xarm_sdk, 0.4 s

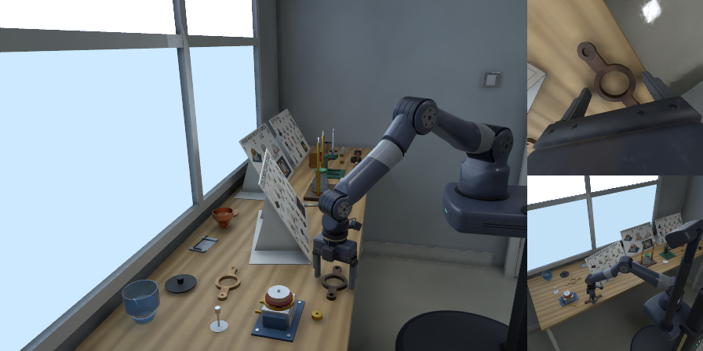R 498 424 798, -1 -1 -100, -94 34 0, 96. Base. Camera 396 1387 1420, 28 -91 -31, -96 -28 -4
arm.set_servo_cartesian([498.4, 423.7, 797.5, 179.9, -0.7, -110.1])
arm.set_gripper_position(739)
base.move(0.0, 0.0, 0.0)

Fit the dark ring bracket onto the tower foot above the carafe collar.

arm.set_servo_cartesian([498.4, 423.6, 793.7, 180.0, -0.4, -110.1])
